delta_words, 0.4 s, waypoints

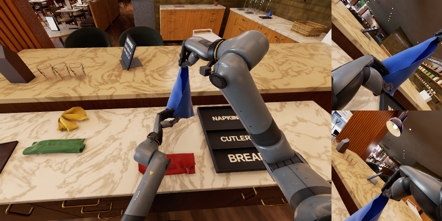R 62 227 460, -30 83 48, -44 -56 70, 0, tips 14 41 124, 24 48 124, 6 50 126, -13 48 121. L 49 452 408, 89 0 45, 45 1 -89, 17, tips 17 -30 124, 25 -65 124, 6 -63 125, -14 -64 121. Base. Head -3 46. Camera 644, 0 72 70, 100 0 0

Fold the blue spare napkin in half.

R right 0t506531486i498484492m500489494r500500500 L right 0 tipaway 0 close 15t500493500i499508501m500510500r500508500 B500500500 E501501
